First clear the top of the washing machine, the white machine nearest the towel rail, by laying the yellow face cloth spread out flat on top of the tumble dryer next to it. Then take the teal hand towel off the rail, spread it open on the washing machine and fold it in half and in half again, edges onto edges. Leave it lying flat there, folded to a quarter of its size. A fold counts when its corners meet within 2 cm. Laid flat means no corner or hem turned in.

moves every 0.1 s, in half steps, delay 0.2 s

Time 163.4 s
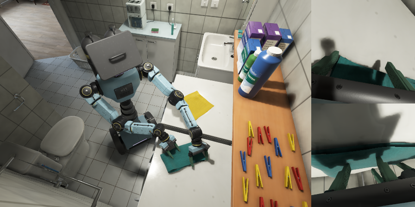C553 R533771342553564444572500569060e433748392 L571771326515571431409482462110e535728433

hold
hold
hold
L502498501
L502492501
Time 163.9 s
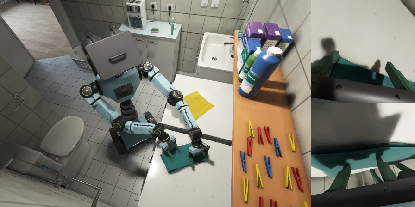C553 R533771342553564444572500569060e433748392 L572771325516571431409482462110e535726432

L502486501501502498500
L503484502501502496500
L514482507502502489500
L525482513504504483500
L532478517506504480500
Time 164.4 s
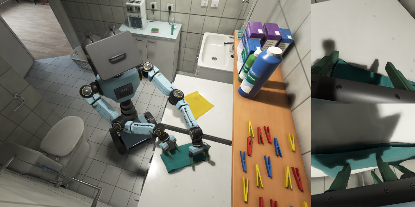C553 R533771342553564444572500569060e433748392 L573768326518571432408486463110e537724433

L535478519506504480500
L524486511
hold
L501500498500500500500
L500500500
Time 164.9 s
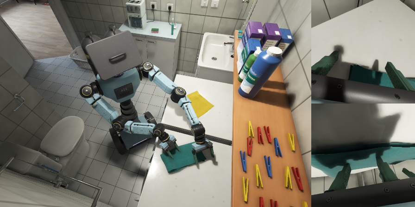C553 R533771342553564444572500569060e433748392 L579764329524571434406499465110e540722436

hold
hold
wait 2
R500498500 L502494504
R500490500e498490489 L503486509
R499480502e495486482 L504474519
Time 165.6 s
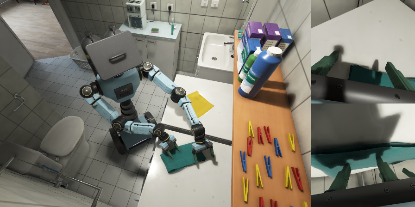C553 R533771342553564444572500569060e433748392 L579764329524571434406499465110e541722437

R495470504e494488484 L505468528499500502500
R495462507502498501500 L505464535499498504500
R490460508502498501540 L503462541
R473456508 L502458550499496502500
R454450514500498500500 L500454560498496503500
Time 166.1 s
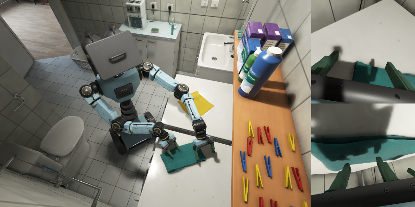C553 R532764343553565445572500569061e431745388 L580756337524571434407498464110e549720447

R431446518 L498450569498496506500
R414446519500498500500 L498452574499494504500
R404448516500496500500 L496456573499494504500
R403452513500496500500 L495462567499496504500
R407458508500494500500 L497470561499496504500
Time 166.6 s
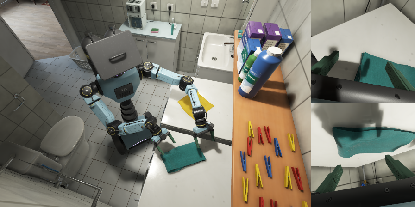C553 R515750347554565446571500571100e419752382 L580743354525570434409495460110e559716466

R412464505502490501500 L497478554499496504500
R411468502502488501500e438508470 L495482550e510486548
R411468499500488500500 L496484548501498503500
R407470497500488500500 L497484547499496502500
R405472493500488500500 L497486544499496502500
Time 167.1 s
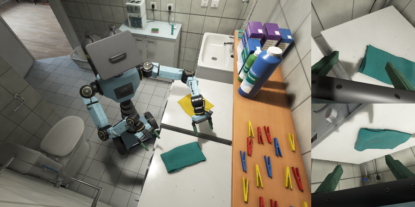C553 R490739349559565451564500577100e402756375 L579736370525571434410492457110e562713481

R404474492500488500500 L495488543501496503500
R400476490502488501500 L494488540499498504500
R398480486502488501500e408490482 L495490535498498503500
R400484482500488500500e394484485 L496494531499496502500
R416488484500490500500e412488493 L496496524
